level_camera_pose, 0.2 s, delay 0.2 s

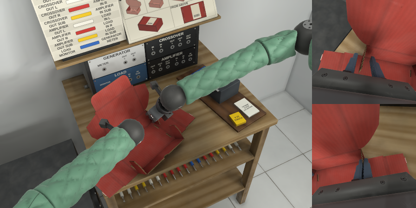R -66 914 800, -38 85 37, 69 0 72, 2. L -203 916 656, -38 85 36, 69 0 72, 37. Base. Camera 968, -4 73 69, 100 6 0
R484728450462585537569500572002 L449729414462585536569500572037 B500500500

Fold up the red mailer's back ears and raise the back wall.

R484729450462585537569500572000 L453719409469589533579505561080
